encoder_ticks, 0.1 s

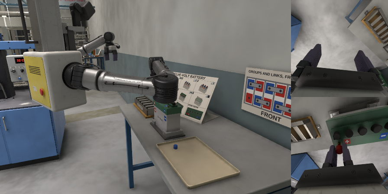R joints 73 70 -64 122 90 -102 81, 417 -346 199, 0 0 -100, -49 -87 0, 18. L joints 100 39 -71 88 97 -115 52, 549 233 368, 0 0 -100, 0 -100 0, 94. Torso joints 280. Base. Camera -394 -1016 477, 70 66 -27, 68 -74 -3
2878,2839,1324,3441,3077,887,2966,18,3181,2489,1239,3052,3156,740,2644,94,280,0,0,2048

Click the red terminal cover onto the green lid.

2873,2839,1322,3441,3071,893,2965,10,3181,2489,1239,3051,3156,740,2643,94,280,0,0,2048
